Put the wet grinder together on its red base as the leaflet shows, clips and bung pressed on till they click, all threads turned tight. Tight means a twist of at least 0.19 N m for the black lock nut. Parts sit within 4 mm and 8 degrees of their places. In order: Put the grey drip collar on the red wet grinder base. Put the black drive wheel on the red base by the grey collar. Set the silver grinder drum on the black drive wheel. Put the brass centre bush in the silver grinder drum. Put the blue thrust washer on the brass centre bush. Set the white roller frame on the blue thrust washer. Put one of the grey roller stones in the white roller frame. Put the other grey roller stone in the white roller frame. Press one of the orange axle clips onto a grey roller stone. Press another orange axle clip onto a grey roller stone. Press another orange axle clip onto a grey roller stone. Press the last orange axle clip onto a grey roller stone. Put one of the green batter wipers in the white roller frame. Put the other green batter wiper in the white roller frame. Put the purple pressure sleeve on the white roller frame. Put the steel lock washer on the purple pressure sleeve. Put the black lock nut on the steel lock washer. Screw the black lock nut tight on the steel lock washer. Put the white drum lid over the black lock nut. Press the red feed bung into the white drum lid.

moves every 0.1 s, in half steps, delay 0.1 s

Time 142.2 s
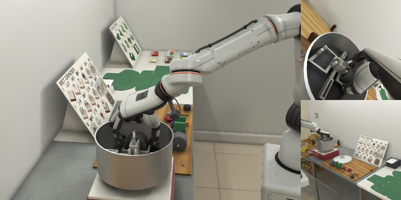C524 R491640491500596527401496514075t521518677i534614678m509614678r486557594l469556584e618553513

R502436501
R502436501
R501446503
R501462503
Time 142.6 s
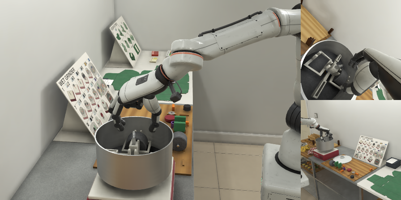C524 R491627491499596527401495514075t521518677i534614678m509614678r486557594l470555585e620552514

R502478501
hold
hold
hold
Rt500499500i500502500
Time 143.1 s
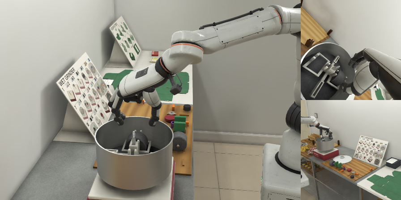C524 R491625491500596527401496514075t521518677i534614678m509614678r486557594l470555585e620552514

Rt500492501i499510501m500506500r499500504l500500502
Rt500480501i498518502m499517501r499501534l502497520
Rt500474500i497527500m497527501r495536570l498513553
Rt500476497i497523497m497527499r495573570l490558565
Rt500486497r496586537l487586538
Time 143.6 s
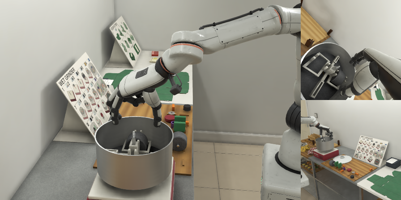C524 R491625491500596527401496514124t521494678i531641679m507638680r483575654l470559628e620552514

Rr501555507l493567506
Rr502521498l500530493
Rr501507499l502511495
Rl500508496
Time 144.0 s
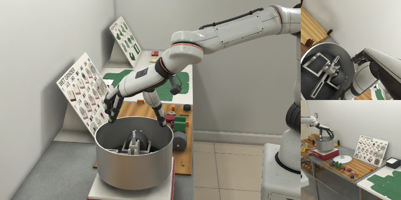C524 R491625491500596527401496514136t521485675i529644678m506649678r482647673l460640649e620552514

hold
hold
hold
hold
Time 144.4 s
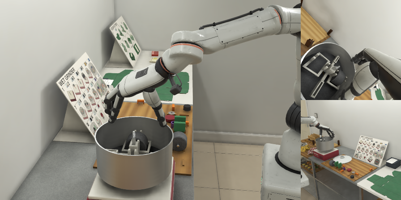C524 R491625491500596527401496514136t521484675i529644678m506649678r482650673l460647646e620552514

R501496503t500503501i500503499m500499500
R503482503t500512501i500497499m500494500r500494500l500496502
R507466508t500517501i500492499m500488500r500488500l501491505
R516456523497500501500t500514500i500491499m500488500r500489500l501493504
R526462543493500501500t500512500i500490500m500488500r500489500l500495503
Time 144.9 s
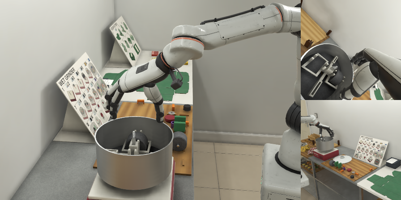C524 R492619493499596526401495514114t521501676i529635678m506637678r482639673l461639650e623552515

R540488565490498502500i500487500m500488500r500489500l500493503
R553516582488498501500t500508500i500487500m500488500r500489500l500490504
R555538585487500500500t500504500i500501500m499500500r500493500l500491503
R554548582487500500500t500513500i500498500m500499500r500494500l500493502
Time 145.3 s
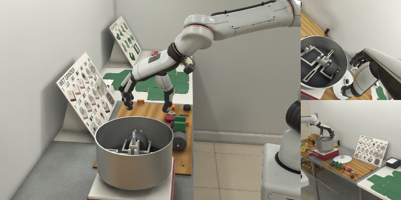C524 R502621508498598518401496514092t521511676i529623678m506625678r482626673l461628654e638550521

R553556580488500501500t500501500i500496500m500497500r500499500l500496501
R552560579488500501500t500499500i500495500r500496500l500497500
R550562578489500499500t500496500i501498500m500495500
R548564577489500499500
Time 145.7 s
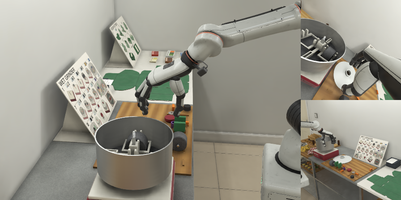C524 R514635525497600508401496513087t521513676i530620678m506622678r482621673l461623655e651550522

R547566575488500501500
R547568575488502501500
R546572572491502500500
R542576566492500498500
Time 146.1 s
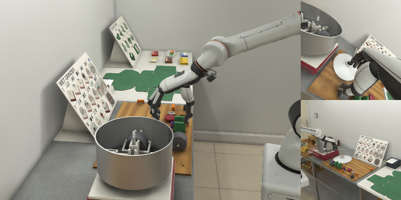C524 R524650540496600499401496513086t521513677i530620678m506620678r482621673l461623655e654551519

R538578557492500498500
R529574547494500499500
R520560529497500501500
R509542513
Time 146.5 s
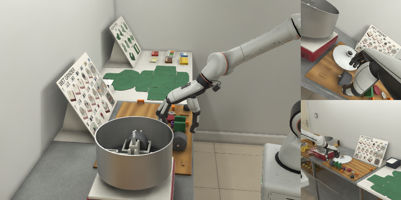C524 R531666550496600493401497513086t521513677i530620678m506620678r482621673l461623655e648550519

R503520503
hold
hold
hold
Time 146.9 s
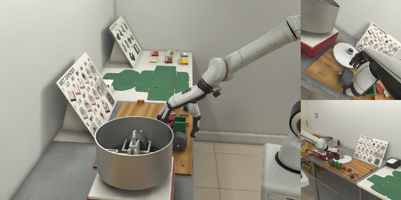C524 R531668550496600494401497513086t521513677i530620678m506620678r482621673l461623655e647550519

hold
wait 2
R499500497
hold
R500498500
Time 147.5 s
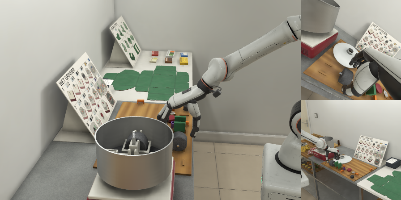C524 R531668550496600494401497513086t521513677i530620678m506620678r482621673l461623655e646550519

hold
R502500501
R500510500
R500520500500502500500
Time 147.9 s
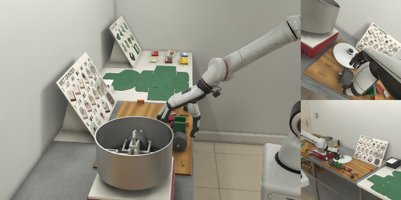C524 R531668550496600494401497513086t521513677i530620678m506620678r482621673l461623655e646550519

R500526500
R501528498500502500500
R500522500
R502514501
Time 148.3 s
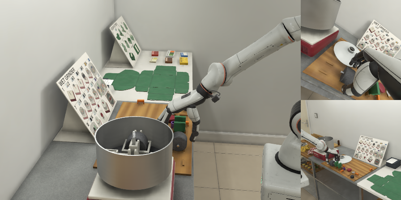C524 R530674550496600494401497515086t521513677i530620678m506620678r482621673l461623655e642550521

R502506501
hold
hold
Rt500506500i500494500m500494500r500495500l500493500
Rt500511500i500488500m500489500r500489500l500488500
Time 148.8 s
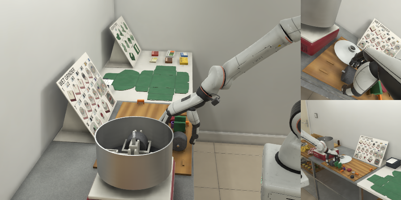C524 R530676550496600494401497515085t521513677i530619678m506620678r482620673l461623655e642550521

Rt500512500i500488500m500488500r500488500l500488500
Rt500511500i500488500m500488500r500488500l500488500
Rt500503500i500497500m500498500r500488500l500487500
Rt501510499i499495499m500498499r500497500l500499500
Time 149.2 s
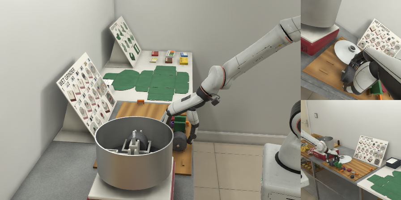C524 R530676550496600494401497515064t521523677i530607678m506608678r482605673l461606655e642550521

Rt502525496i499488498m500495498
Rt503535492i499482496m500491497
Rm500490497
Rt503536491i499478496m500486497r500497500l500497500
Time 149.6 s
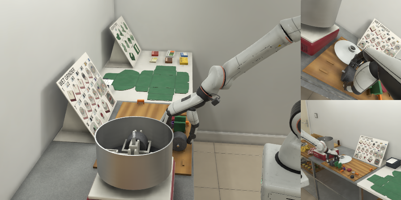C524 R531676550496600494401497515061t522526676i530608678m506609678r482604673l460607655e642550521

Rt502535492
hold
hold
R500482500
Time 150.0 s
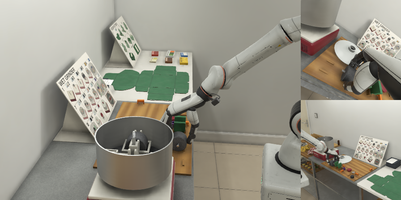C524 R531676550496600494401497515061t522526677i529608678m505609678r482601673l460604655e642550521

R500462500
R498432499
R499408497
R497392492
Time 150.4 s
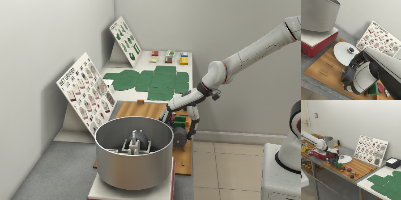C524 R530666549496600494401497515061t521526677i529608678m505609678r482601673l460604655e650550518

R493388486
R489390477
R483392470
R479398459
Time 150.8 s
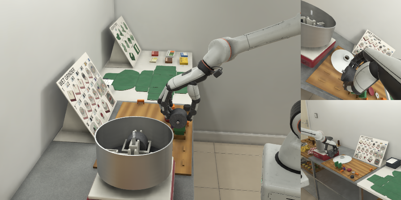C524 R528643545496600495401497515061t521526677i529608678m505609678r482601673l460604655e659552516

R477404450
R471410438
R467420429
R462432421
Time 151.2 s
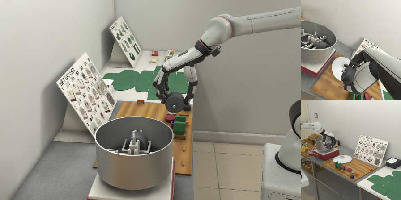C524 R522623533496600495401497515061t521526677i529608678m505609678r482601673l460604655e660552519

R462442416
R460452411
R458460410
R457466407
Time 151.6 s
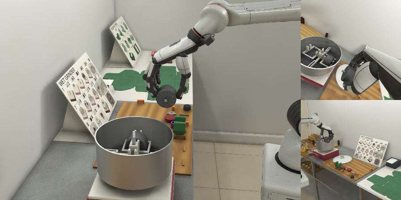C524 R513612514497600495401497515061t521526677i529608678m505609678r482601673l460604655e651550523

R458470406497498501500
R456472405t501535492
R456474405
R455480402
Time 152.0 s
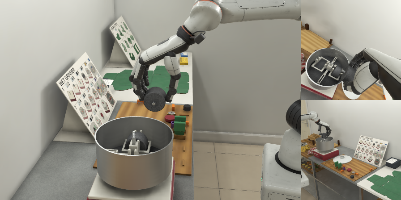C524 R503606494497600495401498515061t521526677i529607678m505609678r482601673l460604655e637550521

R456492405499498502500
R459510408
R461528414
R468554430
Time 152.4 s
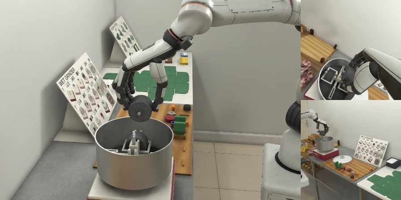C524 R492607472497600496401498514061t521526677i529607678m505609678r482601673l460604655e622552514

R477576450
R489586475
R499584493
R504562502
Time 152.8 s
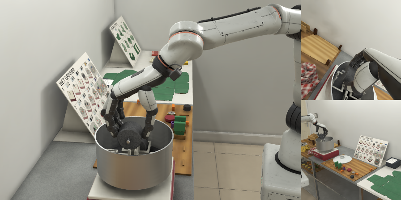C524 R487625462497600496401498514061t520526677i529607678m505609678r482601673l460604655e617554511

R503538503
R503514503
R505502504
hold
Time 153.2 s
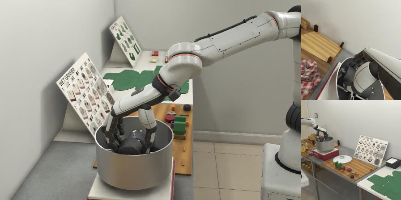C524 R487633462496600495401497514061t520526677i529607678m505609678r482601673l460604655e616554510

hold
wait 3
R503494503
hold
R504494502
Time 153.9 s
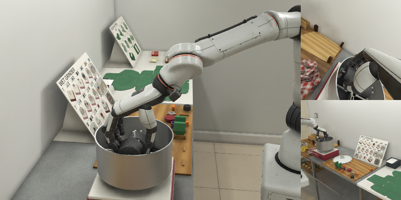C524 R488633463496600495401497514061t520526677i529607678m505609678r482601673l460604655e617554511

R504494502
hold
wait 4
R504494502496502500500
R505496503491502500500
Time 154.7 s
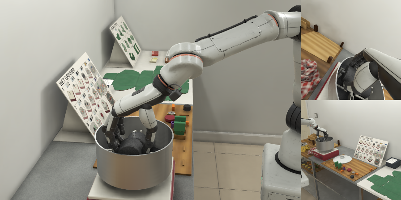C524 R488632463496600493401497514061t520526677i529607678m505609678r482601673l460604655e617553511

R505502504
R504510502
R502512501
R502510501
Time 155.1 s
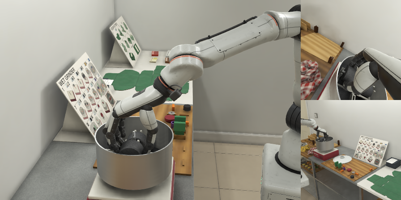C524 R488635462496600491401498515061t520526677i529607678m505609678r482601673l460604655e617553511

R503504503
hold
hold
hold
R502506501
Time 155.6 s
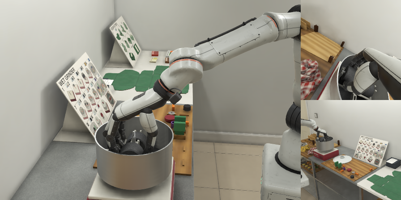C524 R488636463496600491401497515061t520526677i529607678m505609678r482601673l460604655e617553511

R502516501
R504522502
R504520502
R504516502
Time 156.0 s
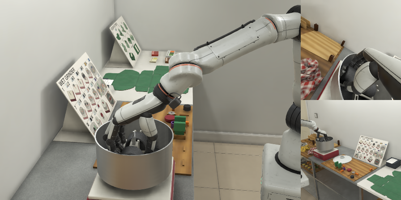C524 R488641463496600491401497515061t520526677i529607678m505609678r482601673l460604655e616554511

R502510501
hold
hold
hold
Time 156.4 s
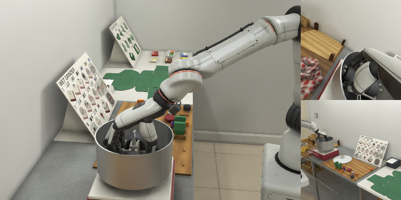C524 R488643463496600491401497515061t520526677i529607678m505609678r482601673l460604655e616554511

R503498503t501518497i500489498m500493498
Rt501500500i500499500m500499500
Rt500499500i500501500m500501500r500501500l500501500
R502498501t500499500i500502500m500502500r500502500l500502500
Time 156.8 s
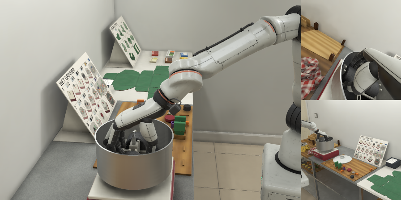C524 R488643463496600491401497515064t521524677i529608678m505609678r482601673l460604655e616554511

Rt500499500i500502500m500502500r500503500l500503500
Rt500498500i500503500m500503500r500504500l500504500
Rt500493500i500505500m500505500r500510500l500510500
Rt501495500i500504500m500503500r500511500l500511500
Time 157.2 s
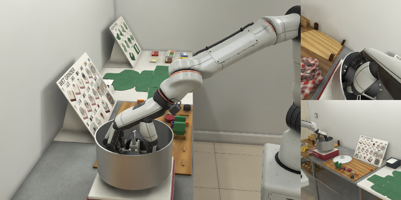C524 R488643463496600491401497515069t520522677i530611678m505613678r482605673l460608655e616554511

Rt501498500
Rm501499500l501503500
hold
hold
R504486502
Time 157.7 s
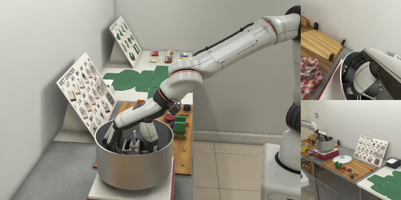C524 R488643463496600491401497515075t521518677i530614678m506614678r482615673l461618655e616554511

R504472502
R502452501
R502436501
R502430501
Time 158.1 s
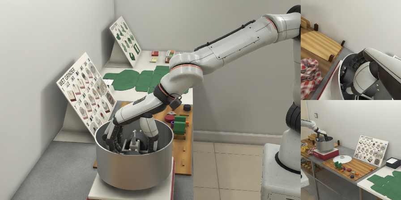C524 R488636463496599491401497515075t521518677i530614678m506614678r482615673l461618655e618553511

R502438501
R501454503
R501468503
R502484501
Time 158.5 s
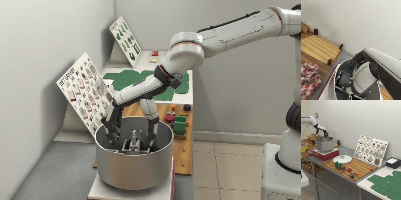C524 R488624463496600491401497515075t521518677i530614678m506614678r482615673l461618655e619553512

hold
hold
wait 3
Rt500497501i499505501m500493497r500498499
Rt500486502i497516502m500470482r500479492l501490500
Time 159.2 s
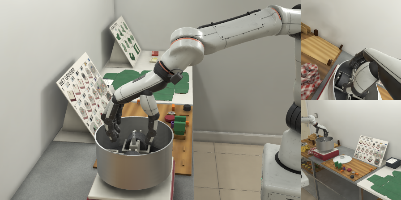C524 R488623463496600491401497515075t521518677i530615678m506614678r482615673l461618655e619553512

Rt500476500i494522500m502453456r502452468l505461490
Rt500473498i493526497m503460444r503450441l509440461
Rt500480497m503481456r502471438l506454440
Ri498509498r501491463l502481447
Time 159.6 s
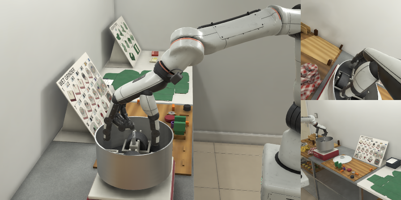C524 R488623463496600491401497515092t521490677i522644678m508563624r484560623l469562628e619553512

Rm500498491r501498488l501498475
R501498503m500500493r501500497
Rr501500497l501500497
Rm500501497r500500497l501500497
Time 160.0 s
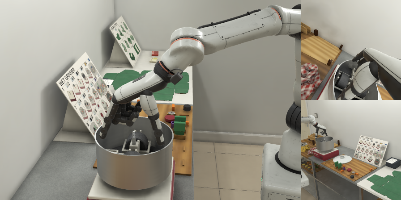C524 R488623463496600491401497515099t521484675i522648676m509561607r486557599l470554589e619553512

R502494501t500508502i500498501r500500495l500501496
R503480503t500514502i500492502
R502464510t500516501i500489502r500500498
R502450534t500511500i500490500
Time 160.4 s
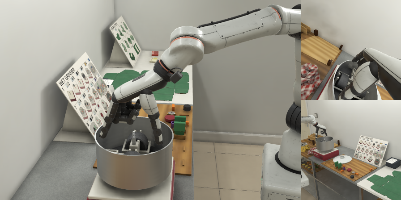C524 R488621463496600491401497515084t521495677i522639679m509562606r486557594l470555585e619553512

R502448558502500501500t500510499i500495498
R503462585503498499500t500512500
R501486602503498497500t500513500i500495499
R501506608503498499500t500512500i500490500
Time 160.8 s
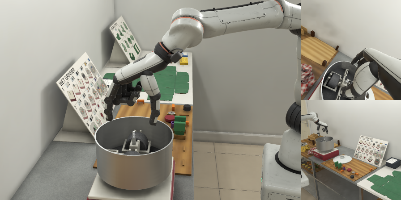C524 R488612478496600492401497514065t521510677i522630678m509562606r486557594l470555585e623551517

R501518606504498500500t500510500i500487500
R502526609504498500500t500509500i500488500
R503530607504498500500t500509500i500488500
R503532607504500500500t500508500i500488500
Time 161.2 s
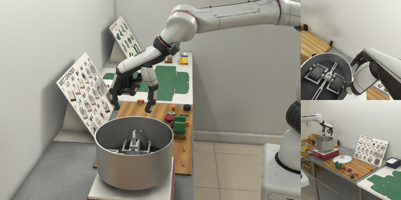C524 R489617501497600494401498512044t521523677i522615678m509562606r486557594l470555585e627551520

R501534606505500498500t500508500i500488500
R501534606507498499500t500501500i500497500
R501534606t501513498i501486498m500500497r500501497l500501497
R502532605504500500500t500502500i500496500m500501500r499500500l500501500
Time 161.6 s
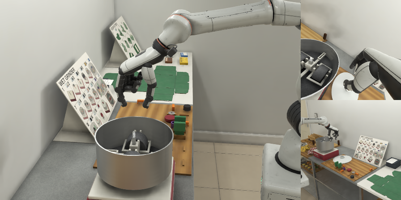C524 R489625525498600498401498510031t521531677i522604678m509562605r486557594l470555585e627551523

R502534605504498500500t500509498i500490498m500500499r500500499l500500499
R502536605506498501500t500496501i499504501m500500502r500500502l501500501
R502534605506498501500t500496501r500500501
R502532605
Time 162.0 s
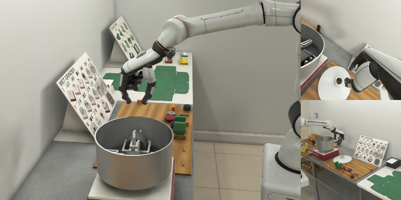C524 R489632548498600500400498508022t522536676i522598678m509562605r486557593l470556584e623552527

R501532606504500500500
R502534605506500501500
R502534605506498501500
R501532604504498500500
